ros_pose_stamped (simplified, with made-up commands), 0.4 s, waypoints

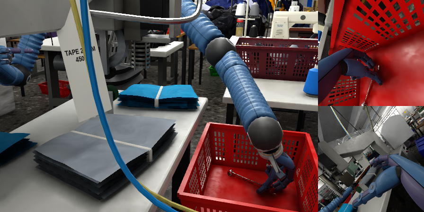R 640 3 393, -15 99 4, 98 15 11, 116, tips 15 -27 139, 23 111 142, 6 111 142, -11 111 137. L 608 809 21, -20 -24 -95, 63 -78 7, 44, tips 14 -11 145, 21 -70 140, 7 -71 143, -9 -32 71. Camera 1512 730 563, -91 -27 -32, -28 96 0
right_pose: {position: {x: 0.6400, y: 0.0026, z: 0.3932}, orientation: {x: -0.422, y: -0.548, z: -0.499, w: 0.523}}
right_gripper: {position: 0.1162}
right_thumb: {thumb_x: 0.0150, thumb_y: -0.0270, thumb_z: 0.1387}
right_index: {index_x: 0.0230, index_y: 0.1107, index_z: 0.1422}
right_middle: {middle_x: 0.0061, middle_y: 0.1109, middle_z: 0.1421}
right_ring: {ring_x: -0.0106, ring_y: 0.1115, ring_z: 0.1375}
left_pose: {position: {x: 0.6084, y: 0.8087, z: 0.0208}, orientation: {x: 0.933, y: 0.324, z: -0.134, w: 0.083}}
left_gripper: {position: 0.0443}
left_thumb: {thumb_x: 0.0145, thumb_y: -0.0112, thumb_z: 0.1445}
left_index: {index_x: 0.0215, index_y: -0.0699, index_z: 0.1403}
left_middle: {middle_x: 0.0066, middle_y: -0.0711, middle_z: 0.1426}
left_ring: {ring_x: -0.0090, ring_y: -0.0318, ring_z: 0.0705}

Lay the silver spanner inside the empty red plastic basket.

right_pose: {position: {x: 0.6415, y: 0.0027, z: 0.3916}, orientation: {x: -0.424, y: -0.547, z: -0.498, w: 0.522}}
left_pose: {position: {x: 0.6041, y: 0.7925, z: 0.0312}, orientation: {x: 0.946, y: 0.293, z: -0.075, w: 0.116}}
left_gripper: {position: 0.0458}
left_thumb: {thumb_x: 0.0146, thumb_y: -0.0119, thumb_z: 0.1445}
left_index: {index_x: 0.0249, index_y: -0.0721, index_z: 0.1432}
left_middle: {middle_x: 0.0063, middle_y: -0.0720, middle_z: 0.1423}
left_ring: {ring_x: -0.0090, ring_y: -0.0318, ring_z: 0.0706}
